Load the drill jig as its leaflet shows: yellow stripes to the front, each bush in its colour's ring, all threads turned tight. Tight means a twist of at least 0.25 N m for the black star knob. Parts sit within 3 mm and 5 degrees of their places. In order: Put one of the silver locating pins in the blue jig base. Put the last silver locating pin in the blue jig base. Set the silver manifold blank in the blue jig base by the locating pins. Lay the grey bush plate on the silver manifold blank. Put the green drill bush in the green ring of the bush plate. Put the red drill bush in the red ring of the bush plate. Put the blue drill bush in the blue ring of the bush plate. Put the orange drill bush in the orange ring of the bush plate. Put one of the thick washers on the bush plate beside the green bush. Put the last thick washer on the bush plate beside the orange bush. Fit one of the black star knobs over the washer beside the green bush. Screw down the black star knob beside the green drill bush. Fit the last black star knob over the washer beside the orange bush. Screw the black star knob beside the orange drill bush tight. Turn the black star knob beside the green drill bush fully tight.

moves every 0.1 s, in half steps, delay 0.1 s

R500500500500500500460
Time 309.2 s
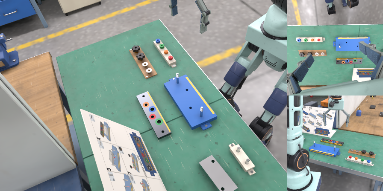C551 R523637439500600500560500420138e607550459

R504506487500494500460
R513516464500486500460
R523528438500476500460
R528536421500470500460
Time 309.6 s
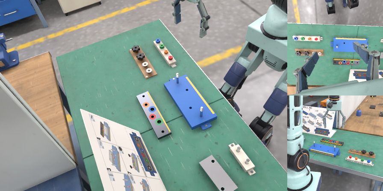C551 R525639434500600500566500425105e607550459

R531540411500466500460
R531540411500464500460
R531540411498464499461
R532542409498464499500
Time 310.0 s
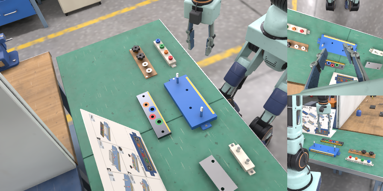C551 R532648414500600501583500445047e605550455

R531540411498464499500
R532540407498464499500
R532540407498464501500
R532540409498464501500
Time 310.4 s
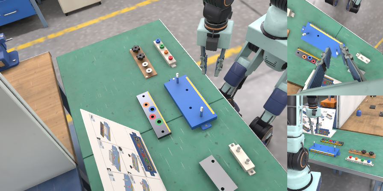C551 R539657394501600501595500469029e599552449

R532542409500464500500
R532542409500464500500
R532542409498464499500
R532540409498464501500
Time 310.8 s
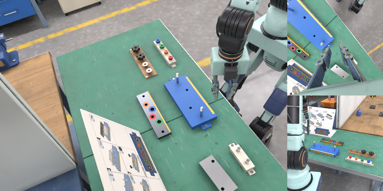C551 R546666374500600501600500497029e592557439

R531540411498466501500
R531542411498466499500
R530548415498466499500
R528556421498468501500
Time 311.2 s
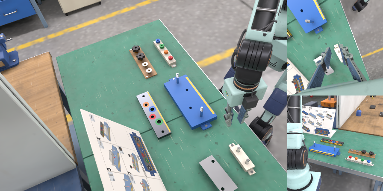C551 R552676355500600501597499524029e586564426

R523554440498476501500
R513550464498486499500
R505534485498494499500
R501514496
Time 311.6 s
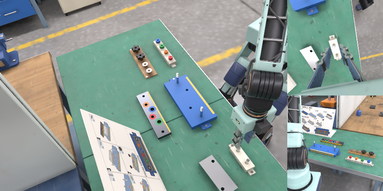C551 R557687343501600501592499538029e582573415

R500502500
hold
hold
R496512501
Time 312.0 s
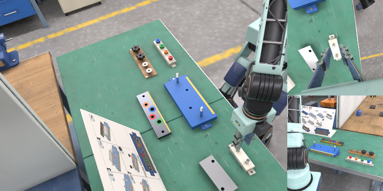C551 R557688343500600500592500539029e581574414

R492532500
R492544500
R496544499
R499532502499500502500
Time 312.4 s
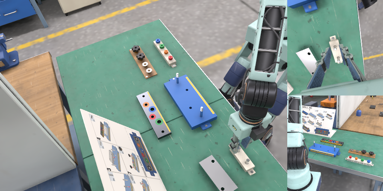C551 R555695343501600500592499539029e579577413

hold
hold
hold
R500500500500500500470
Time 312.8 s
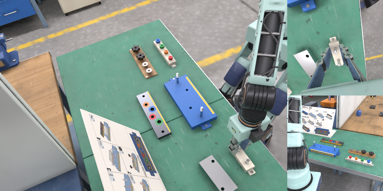C551 R555698343500600500592500539029e579578411

hold
hold
hold
hold
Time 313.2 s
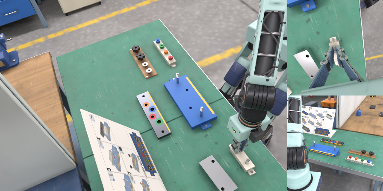C551 R555698343500600500592500539009e579578411

hold
hold
R500486500
R500466500
R493442508
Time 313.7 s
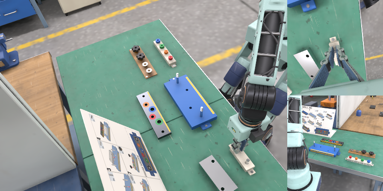C551 R555697343500600500592500539008e579577412

R483424522
R468424543
R457438560
R447456572
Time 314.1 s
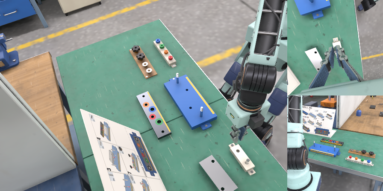C551 R552682348499600499592501539008e581570420

R443470579
R439480582
R439490582
R439498582
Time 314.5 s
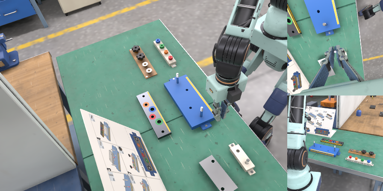C551 R539674365500600499592500539008e581564432

R439504584
R443518579
R447536572
R460548555
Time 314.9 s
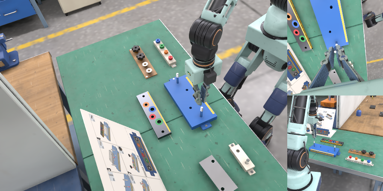C551 R526676383500600499592500539008e578563440

R478550531
R493536510
hold
hold
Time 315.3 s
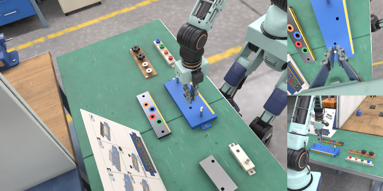C551 R520685391500600500592500539008e573566441

hold
hold
R499520502
R499538504
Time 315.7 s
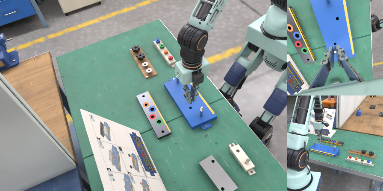C551 R521686391500600500592500539008e573566441

R499538504501500498500
R500526500
R500520500
R500518500
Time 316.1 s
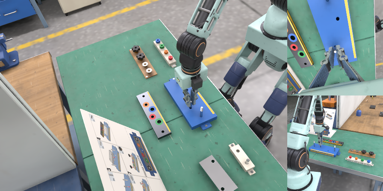C551 R520693392501600500592499539008e569569439

R500520500
R502522501
R502514501
hold
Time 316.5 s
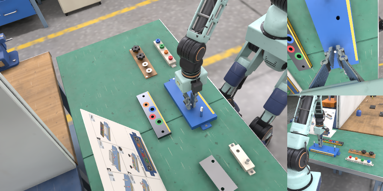C551 R520697391501600500592499539008e568570438

hold
R500502500500500500521
hold
hold
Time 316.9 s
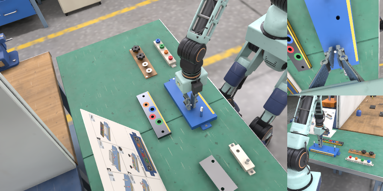C551 R521698391500600500592500539009e568570438

hold
hold
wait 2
R500498500
R500486500
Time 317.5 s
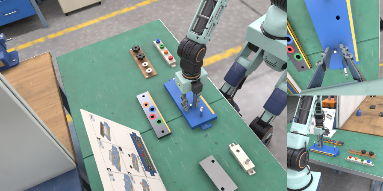C551 R521698391500600500592500539030e568570438

R500468500
R501446498
R504426493
R516426476
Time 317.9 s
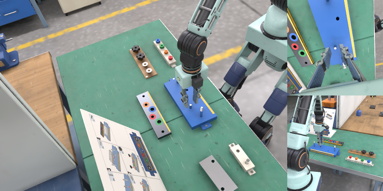C551 R521689391500600500592500539030e571568440

R535444448
R550470425
R555490416
R557506417
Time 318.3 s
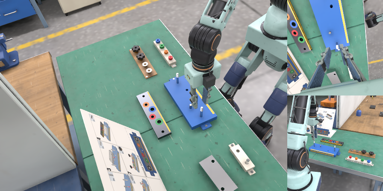C551 R529678379500600500592500539030e577564438

R557512415
R558514413
R555512414
R555512416
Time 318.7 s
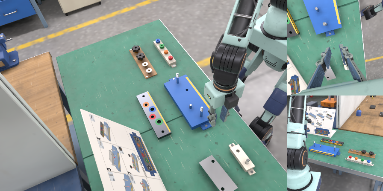C551 R541681360500600501592500539030e579567428

R557512417
R557514417
R557514415
R547518429
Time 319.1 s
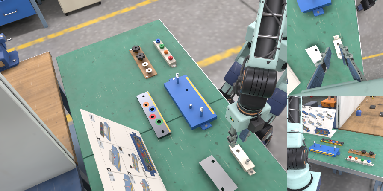C551 R554683341500600501592500538030e581573416

R534524452
R516522474
R505510489
hold
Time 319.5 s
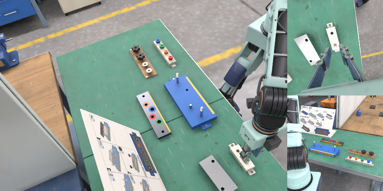C551 R560688332500600501592500538030e583579407

hold
R500500500500500500500
hold
hold
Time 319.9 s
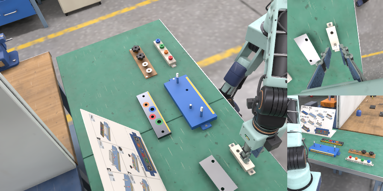C551 R560688332500600500592500538030e583579407

R500522500
R500544500
R500550500
R500540500
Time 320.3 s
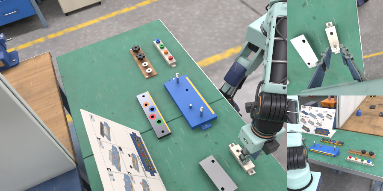C551 R560694332500600501592500538030e582581406

R502524501
hold
hold
hold
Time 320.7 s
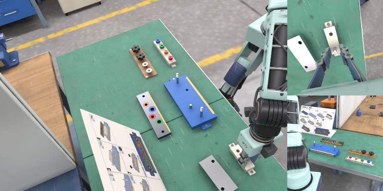C551 R560698332500600500592500538030e581584404

R500500500500500500470
hold
hold
hold
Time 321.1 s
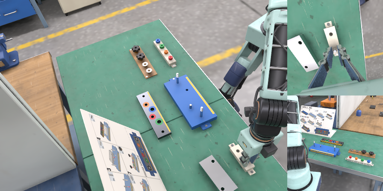C551 R560698332500600500592500538011e581584404

hold
hold
R500496500
R499478502
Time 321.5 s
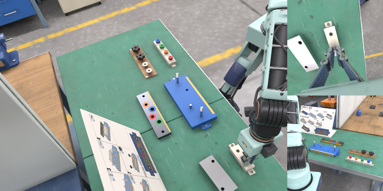C551 R560698332500600500592500538008e581584404

R496456507
R484444533
R471446560
R459458579
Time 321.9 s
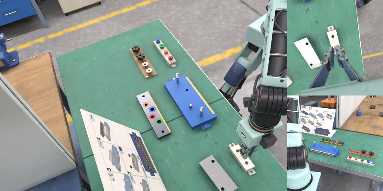C551 R558689337500600500592500539008e582579408

R454472588
R452482594
R452484596
R452486596
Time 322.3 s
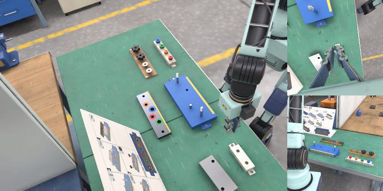C551 R548683356500600500592500538008e581569422

R452486596
R454486595
R454484595
R453484592
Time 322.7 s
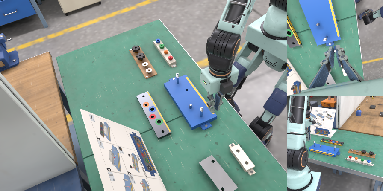C551 R538679377500600500592500539008e581563435

R451486592
R452492594
R454498595
R455512593
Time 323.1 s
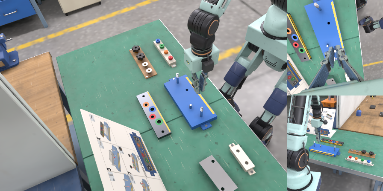C551 R528677398500600500592500539008e582559445

R457526585
R472538558
R485542529
R495526509
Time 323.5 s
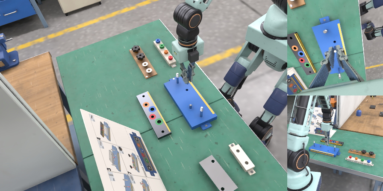C551 R520683414501600500592499538008e579560451

R499510502
hold
hold
R500518500
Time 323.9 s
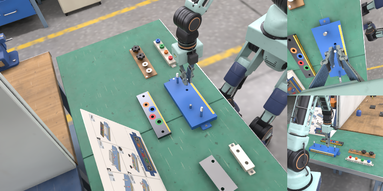C551 R520686414500600500592500539008e577561451

R501536502
R501538502
R500526500
R500520500
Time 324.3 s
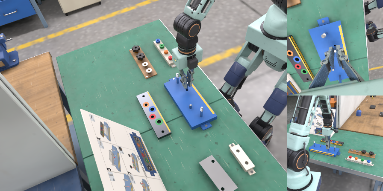C551 R520692415500600500592500539008e574563450

R500520500
R500520500
R500522500
R500514500
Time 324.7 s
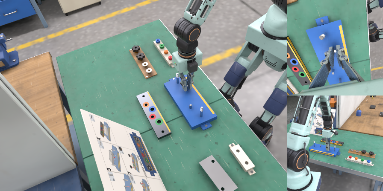C551 R520697415500600500592500538008e571565449

hold
hold
R500500500500500500540
R500500500500500500540
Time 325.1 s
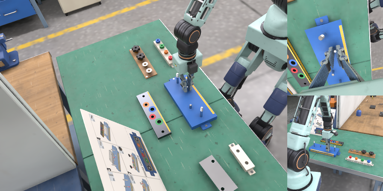C551 R520698414500600500592500539008e571565448

R500500500500500500540
R500500500500500500540
R500500500500500500540
R500500500500500500529
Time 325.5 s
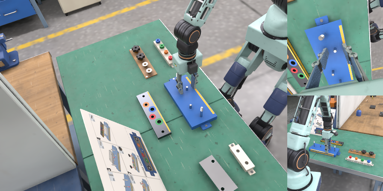C551 R520698414500600500592500539054e571565448

hold
hold
hold
hold
R500488500
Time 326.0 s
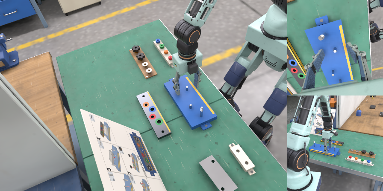C551 R520698414500600500592500539076e571565448

R500470500
R502448492
R503432478
R508432454500498500500
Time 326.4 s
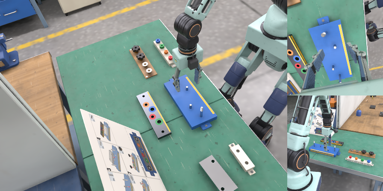C551 R520689413500600500592500538076e574563450

R511448428
R515466410501496498500
R515482402
R515494402500498500500
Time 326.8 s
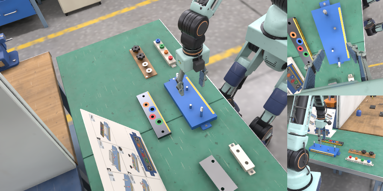C551 R523679397500600500591500541076e578561446

R516502400500496500500
R516504400
R516506398498496499500
R518508401
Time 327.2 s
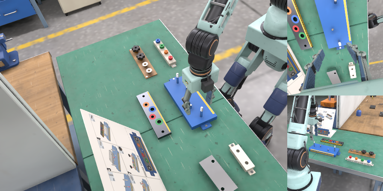C551 R526679375501600501591499542076e575566435

R518508401498496501500
R516508398
R516508400500496500500
R516510398
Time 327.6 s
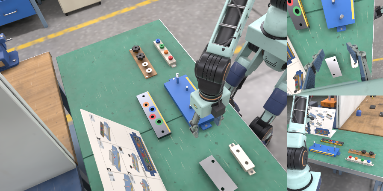C551 R529680356501600501590499545076e572575422

R516512400498498501500
R517518405498496501500
R515530409
R513542424
